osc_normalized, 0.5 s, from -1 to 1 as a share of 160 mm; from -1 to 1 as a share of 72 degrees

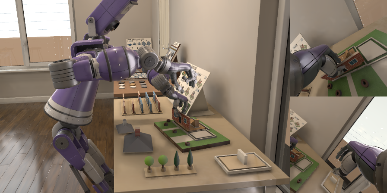R 420 -409 317, 40 14 -91, 85 31 42, 34, tips 15 22 124, 24 71 126, 6 71 126, -10 40 66. L 469 -94 93, 4 10 -99, -94 -33 -7, 11, tips 15 -31 125, 23 -56 126, 5 -57 125, -11 -43 56. Base. Camera 144 -1501 592, 10 96 -27, 99 -11 -2

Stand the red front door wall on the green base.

[0.000, 0.000, 0.000, 0.000, 0.000, 0.000, 0.29, 0.000, 0.000, 0.000, 0.000, 0.000, 0.000, 0.000, 0.000, 0.000, 0.000, 0.000, 0.000, 0.001, 0.018, -0.062, 0.000, 0.000, 0.000, 1.00, 0.001, 0.007, 0.002, -0.002, 0.021, -0.014, 0.000, 0.000, 0.000, 0.000, 0.000, 0.000, 0.000, 0.000, 0.000]
